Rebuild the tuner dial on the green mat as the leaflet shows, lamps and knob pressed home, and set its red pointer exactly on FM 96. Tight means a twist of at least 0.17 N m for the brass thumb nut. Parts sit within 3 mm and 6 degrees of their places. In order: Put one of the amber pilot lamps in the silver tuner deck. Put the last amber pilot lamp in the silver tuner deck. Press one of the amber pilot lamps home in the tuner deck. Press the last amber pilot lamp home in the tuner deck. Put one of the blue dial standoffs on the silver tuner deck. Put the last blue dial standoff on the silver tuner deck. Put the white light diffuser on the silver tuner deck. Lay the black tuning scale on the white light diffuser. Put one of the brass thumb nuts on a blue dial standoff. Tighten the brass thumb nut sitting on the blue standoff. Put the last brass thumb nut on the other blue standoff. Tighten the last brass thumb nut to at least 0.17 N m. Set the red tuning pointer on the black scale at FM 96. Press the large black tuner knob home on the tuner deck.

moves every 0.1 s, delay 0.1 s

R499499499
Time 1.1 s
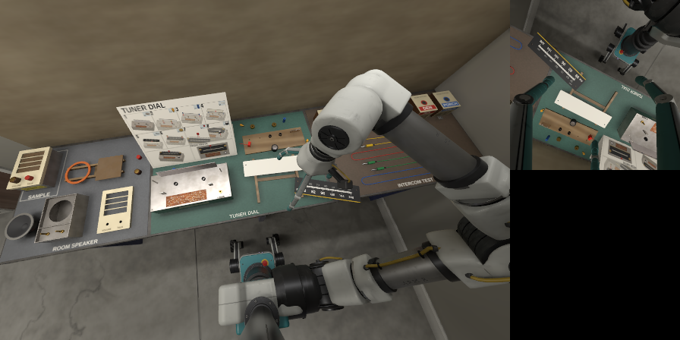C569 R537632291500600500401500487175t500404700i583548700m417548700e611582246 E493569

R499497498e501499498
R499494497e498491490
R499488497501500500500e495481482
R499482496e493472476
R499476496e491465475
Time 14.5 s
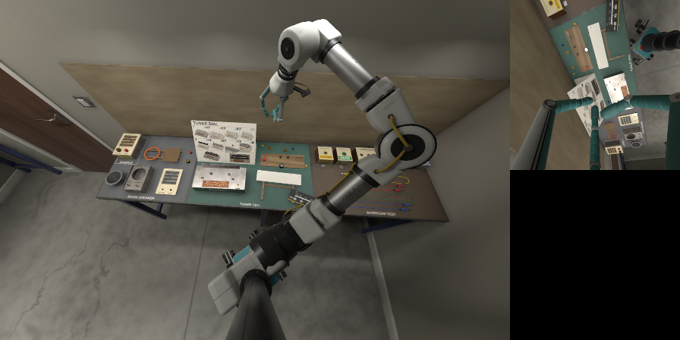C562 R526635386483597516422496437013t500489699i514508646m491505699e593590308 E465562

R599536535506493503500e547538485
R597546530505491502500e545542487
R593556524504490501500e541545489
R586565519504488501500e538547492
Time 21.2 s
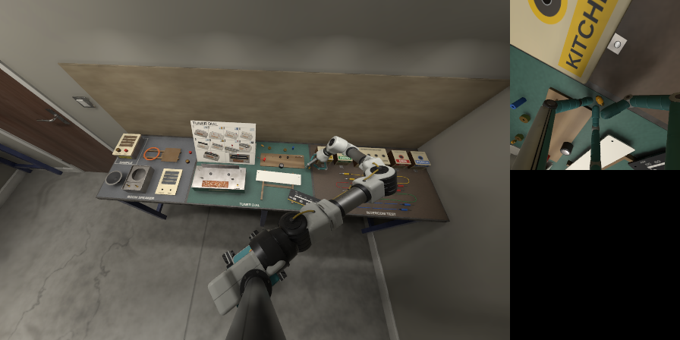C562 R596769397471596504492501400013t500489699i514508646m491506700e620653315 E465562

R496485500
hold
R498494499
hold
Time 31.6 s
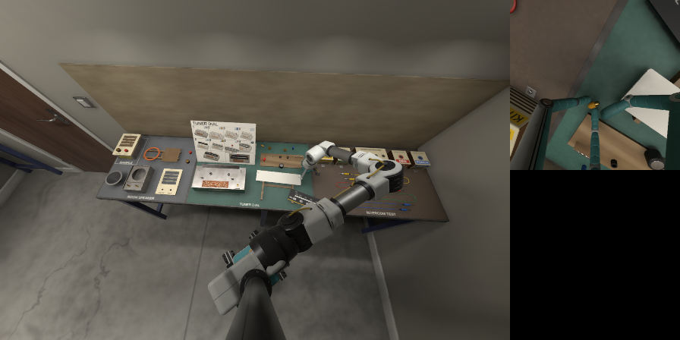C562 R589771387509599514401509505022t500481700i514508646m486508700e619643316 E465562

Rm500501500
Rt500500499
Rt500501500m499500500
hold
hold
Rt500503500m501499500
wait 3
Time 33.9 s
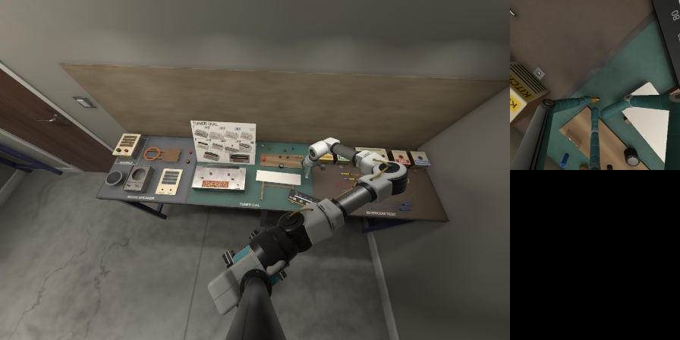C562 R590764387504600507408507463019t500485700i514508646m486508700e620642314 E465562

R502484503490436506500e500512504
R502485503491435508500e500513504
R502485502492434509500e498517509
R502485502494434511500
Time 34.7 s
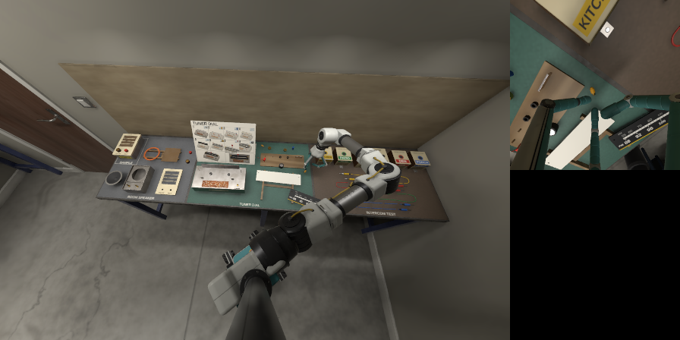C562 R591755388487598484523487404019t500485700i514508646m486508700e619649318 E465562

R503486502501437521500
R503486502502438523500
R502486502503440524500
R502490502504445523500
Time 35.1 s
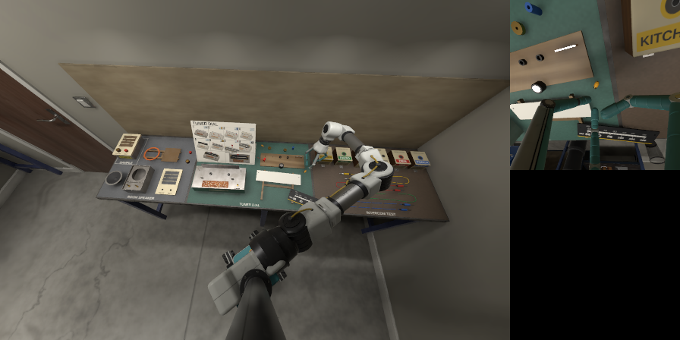C562 R591751388479594473580501440019t500485700i514508646m486508700e616653322 E465562

R501497501504452521500
R501507500503465516500
R501518499502477510500
R500526499
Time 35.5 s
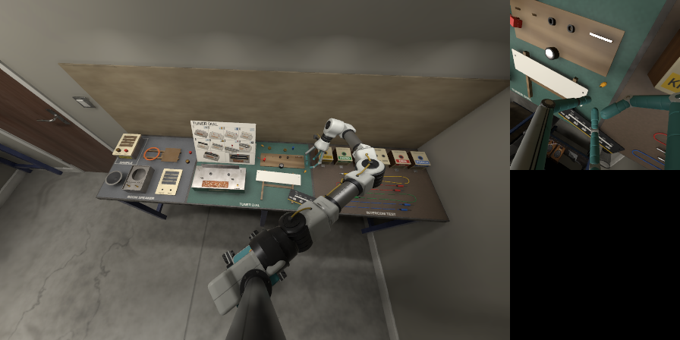C562 R591751388474590466596519478019t500485700i514508646m486508700e614656326 E465562

R500530499501495502500
R500530498
R500526498
R499519498
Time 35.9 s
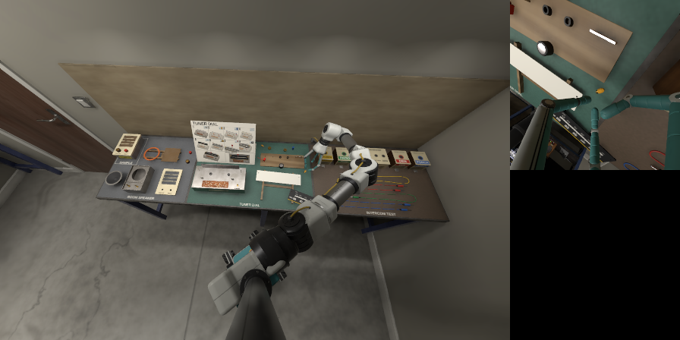C562 R591762388474590464596522484019t500485700i514508646m486508700e611661329 E465562

R499513498
R499507498
hold
hold
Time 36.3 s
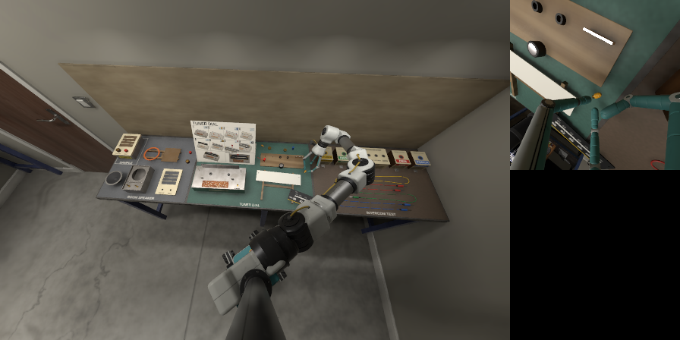C562 R591765388474590465596522484019t500485700i514508646m486508700e610662330 E465562

hold
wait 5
R499502499
R499507501
R498512502500501500500
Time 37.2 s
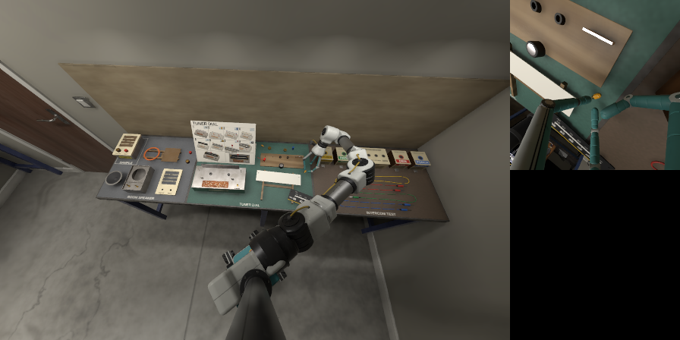C562 R591766388474590465596522484019t500485700i514508646m486508700e610663331 E465562

R498514502
R499512500
R499508499
R499504499
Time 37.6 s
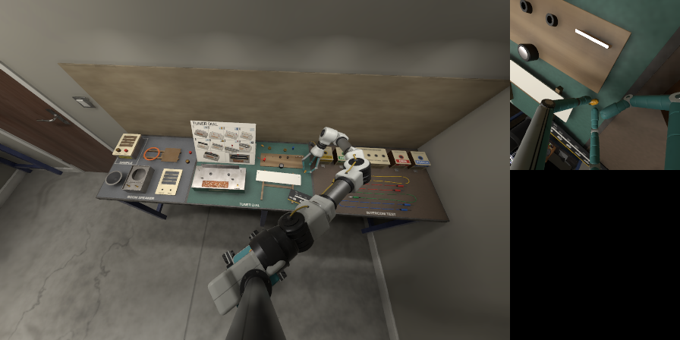C563 R591771389474590465596522483019t500485700i514508646m486508700e609666332 E465562

hold
hold
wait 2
Rt500503500m503498500
hold
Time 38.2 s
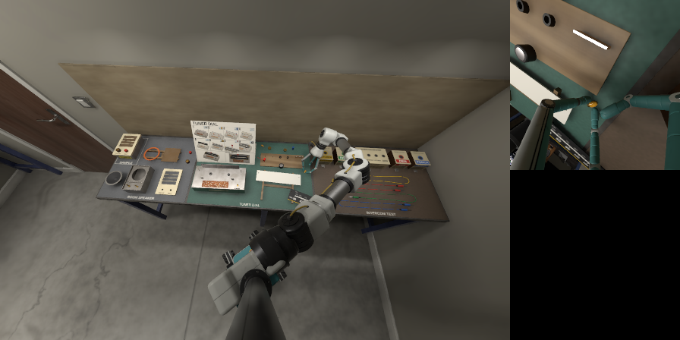C562 R591771389474590465596522484018t500486700i514508646m487507700e608666333 E465562

Rt500504500m504498500
Rm503499499
Rt500504499m505498499
Rt500505498m505497498
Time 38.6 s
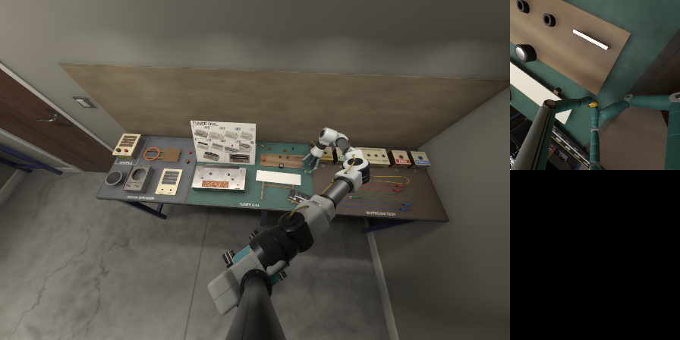C562 R591771389474590465596522484015t500488700i514508646m489507700e608666333 E465562

hold
Rm504496498
Rm503495498
Rm503494498
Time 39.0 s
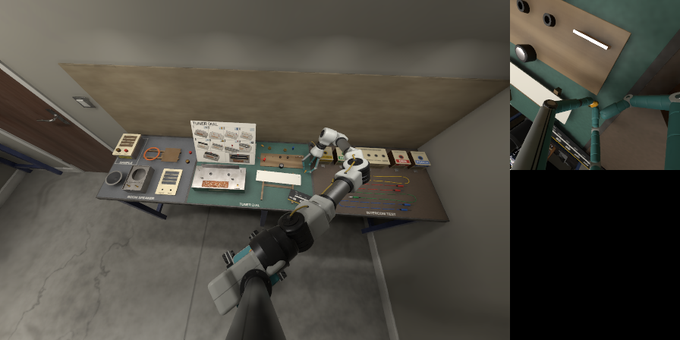C562 R591771389474590465596522484014t500489699i514508646m490507700e608666333 E465562

hold
hold
R499497498
R499495498
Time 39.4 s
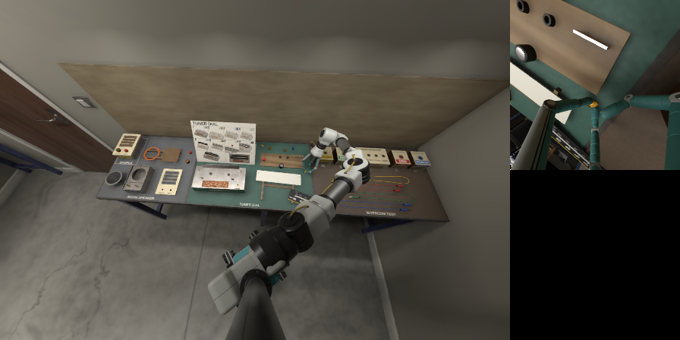C562 R591771389474590465596522484014t500489699i514508646m489507700e608666333 E465562

R497490497501499501500
R492485495502498502500
R480478491505494505500t500498501m501501501
R466472486508490509500
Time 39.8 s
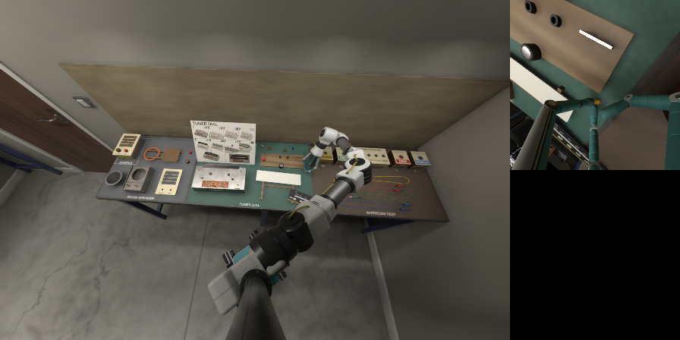C563 R589768388473590466596524486009t500492699i514508646m492502698e610663330 E465562

R450466481512486512500t500497501
R438463476515483515500m499501500e520474472
R431461473517481516500
R428460471519479516500
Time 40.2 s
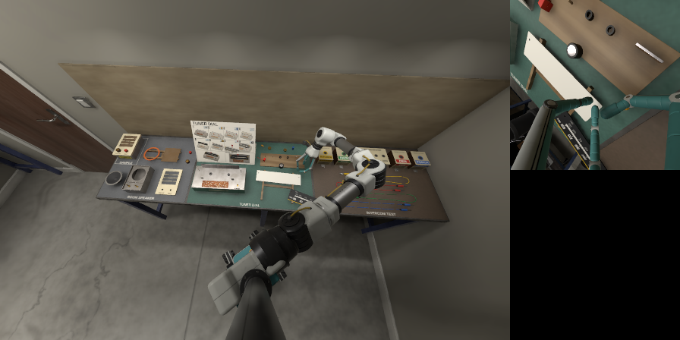C562 R571757383465590474592538507013t500489700i514508646m491505700e617654322 E465562

R427461471520479516500
R425463473520479515500
R423470476521479515500
R420477479522479514500
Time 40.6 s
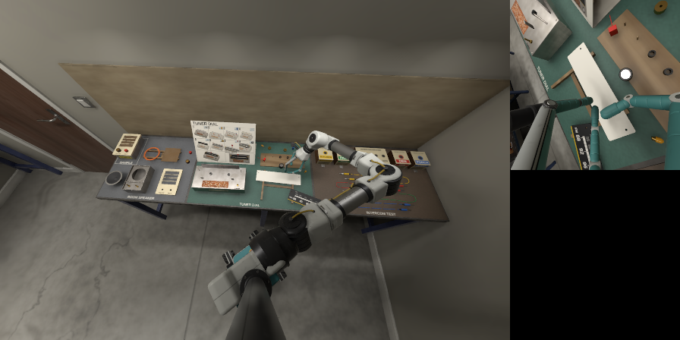C562 R547746376456588485580546537013t500489700i514508646m490506700e621648314 E465562

R417486482522480513500
R415492485523480512500
R414497487524480511500
R413499488525480510500
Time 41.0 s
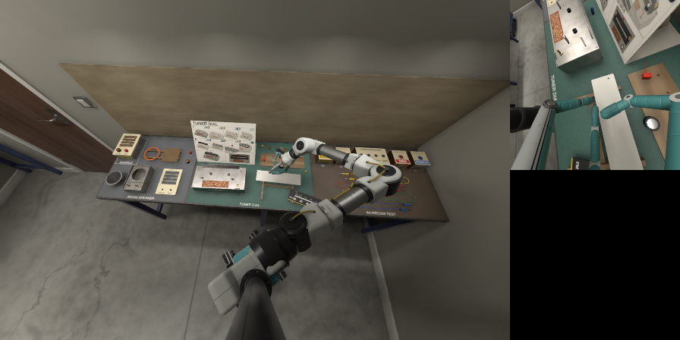C562 R520743372447585495563543565013t500489700i514508646m490506700e620650317 E465562

R413499488526481510500
R412499488526482509500
R412499489526482508500
R412498492527482507500
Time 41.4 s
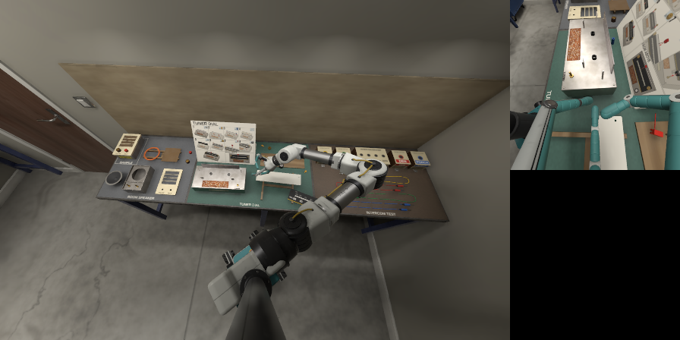C562 R493743369439579507543527586013t500489700i514508646m490506700e613658328 E465562

R412498496528483506500
R413499500528484505500e452532546
R413499503529484504500
R413499506529485503500
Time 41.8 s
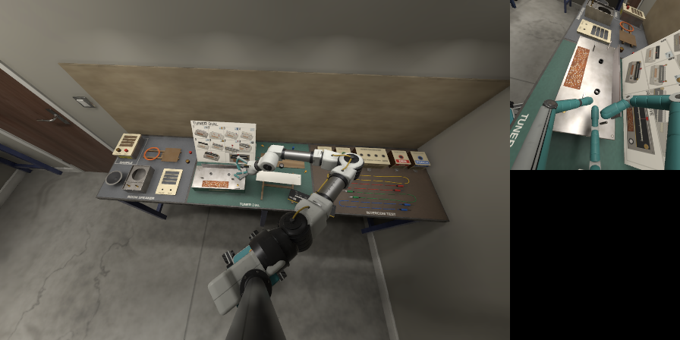C562 R465743370432571517525501597013t500489700i514508646m490506700e599669343 E465562

R415500507530486502500
R418500508529487502500
R429502507525489501500
R443504505520492501500
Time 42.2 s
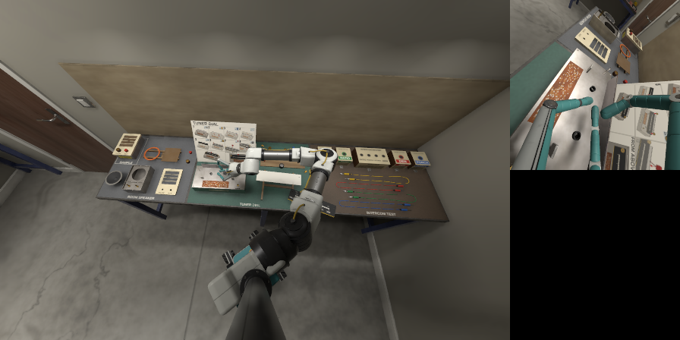C562 R439743373427563527510471595013t500489700i514508646m490506700e579679354 E465562

R463507503514495500500
R479508500
R491507500
R497506499502500500500
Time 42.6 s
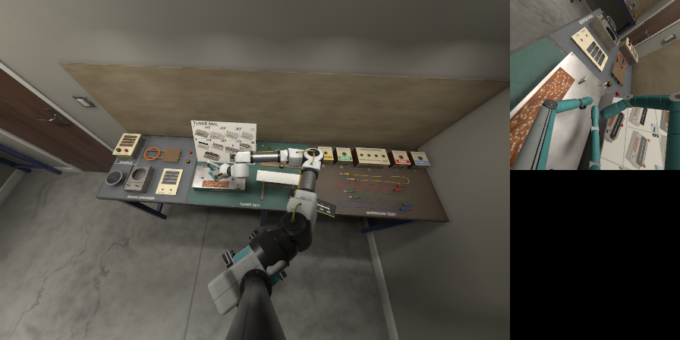C562 R430745374426559531506460592013t500489700i514508646m490506700e571684357 E465562

hold
R500502498
hold
hold
